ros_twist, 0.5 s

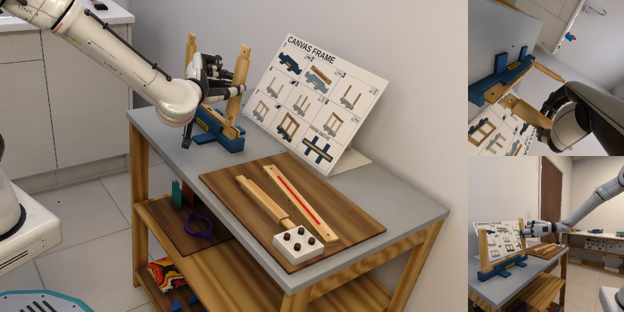R 666 -213 203, 95 -29 -12, 29 96 1, 27, tips 22 44 176, 33 93 178, 9 93 177, -15 61 79, -31 60 72. Base. Camera -251 -862 671, 70 48 -52, 61 -79 10

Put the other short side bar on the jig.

twist: {linear: {x: 0.002, y: -0.006, z: -0.011}, angular: {x: -0.06, y: -0.18, z: -0.04}}
gripper: {position: 0.012}
thumb: {thumb_x: 0.000, thumb_y: 0.000, thumb_z: 0.000}
index: {index_x: 0.000, index_y: 0.000, index_z: 0.000}
middle: {middle_x: 0.000, middle_y: 0.000, middle_z: 0.000}
ring: {ring_x: 0.000, ring_y: 0.000, ring_z: 0.000}
little: {little_x: 0.000, little_y: 0.000, little_z: 0.000}
cmd_vel: {linear: {x: 0.000, y: 0.000}, angular: {z: 0.000}}
